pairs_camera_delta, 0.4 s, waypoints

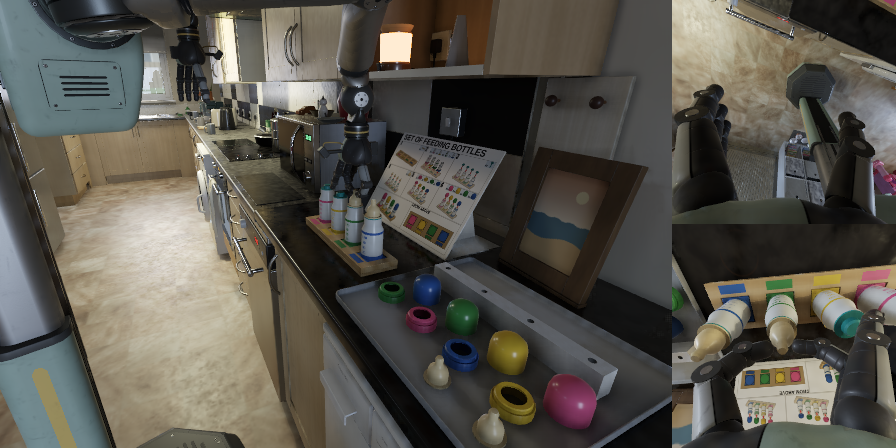R 49 -74 897, 0 92 40, -41 -36 84, 19, tips 0 -20 128, 23 90 139, 0 16 129, -23 91 138. L -411 -376 1037, 0 93 37, 63 29 -72, 126, tips 0 76 145, 23 -74 147, 0 -74 147, -23 -74 147. Base. Camera 1331, 0 -93 -37

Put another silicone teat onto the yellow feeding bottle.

R: position x=-1 y=-10 z=-5 grip=+6 thumb thumb_x=+0 thumb_y=-2 thumb_z=+1 index index_x=+0 index_y=+7 index_z=-5 middle middle_x=+0 middle_y=+4 middle_z=+1 ring ring_x=+0 ring_y=+11 ring_z=-8 | L: position x=+0 y=+0 z=+0 | base forward=+0 left=+0 turn_left=+0.0
